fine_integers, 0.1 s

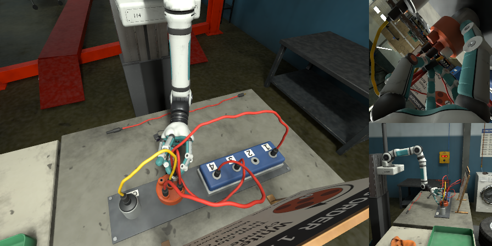R 691 -88 139, 86 -40 -31, 43 90 2, 14, tips 0 -14 145, 89 -29 145, 8 13 145, -7 13 145, -100 -33 140. Base. Camera 930 -163 637, -61 26 -75, 36 93 2
69143,-8831,13927,4315,18508,-2849,1368,0,-1424,14550,8865,-2860,14469,800,1321,14498,-690,1312,14462,-9956,-3265,14021,0,0,0

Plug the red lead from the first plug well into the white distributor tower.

69359,-8914,13630,4316,18519,-2853,0,0,176,13550,8871,-2855,14464,100,121,13798,-90,112,13762,-10032,-3258,13939,-6,-2,1
